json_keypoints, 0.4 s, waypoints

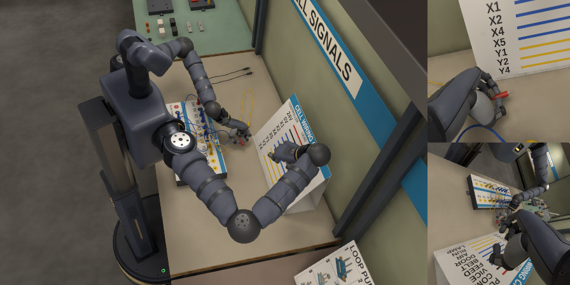R 388 -391 290, 24 12 -96, -40 92 1, 13, tips 18 27 107, 18 67 107, 7 43 74, -10 40 66, -22 39 60. L 446 -78 29, -8 -44 -89, -98 18 0, 0, tips 18 -35 106, 19 -56 108, 7 -44 63, -10 -41 57, -22 -41 52. Base. Camera -223 -896 1385, 33 52 -79, 85 -52 1
{"right": {"points": [358.9, -405.2, 406.0, 394.4, -406.3, 290.2, 381.3, -375.7, 290.6], "thumb": [17.7, 27.1, 106.6], "index": [17.6, 67.2, 107.2], "middle": [6.6, 43.5, 74.1], "ring": [-10.2, 40.2, 66.2], "little": [-21.7, 38.9, 59.6]}, "left": {"points": [455.9, -24.5, 136.5, 436.5, -76.0, 29.4, 456.2, -79.6, 29.4], "thumb": [17.6, -35.2, 105.8], "index": [18.6, -55.6, 107.8], "middle": [6.7, -44.1, 63.4], "ring": [-9.6, -41.0, 56.8], "little": [-21.6, -41.0, 51.8]}, "base": [0.0, 0.0, 0.000]}

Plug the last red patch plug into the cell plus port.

{"right": {"points": [358.3, -405.1, 405.9, 393.9, -406.2, 290.1, 380.7, -375.7, 290.6], "thumb": [17.7, 27.2, 106.6], "index": [17.4, 67.8, 107.2], "middle": [6.6, 43.5, 74.2], "ring": [-10.2, 40.2, 66.3], "little": [-21.5, 38.9, 59.7]}, "left": {"points": [437.3, 6.3, 221.2, 421.6, -43.9, 112.9, 440.3, -50.7, 115.2], "thumb": [18.7, -44.8, 100.3], "index": [20.6, -45.1, 101.5], "middle": [6.7, -44.4, 62.7], "ring": [-10.6, -42.9, 55.5], "little": [-21.4, -41.3, 51.0]}, "base": [0.1, 0.0, 0.000]}
